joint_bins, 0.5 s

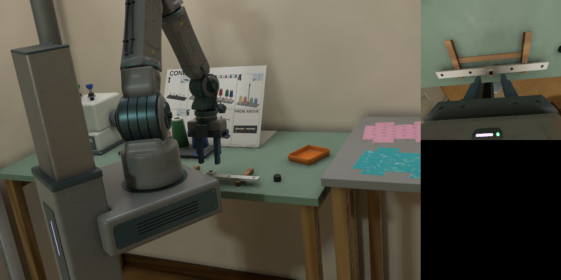R joints -51 27 -23 140 25 25 -23, 313 150 71, -12 -7 -99, 49 -87 0, 44. Torso joints 483. Base. Camera -426 -1098 595, 49 82 -30, 83 -55 -13

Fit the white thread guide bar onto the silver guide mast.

137 137 138 128 136 118 121 103 128 128 128 128
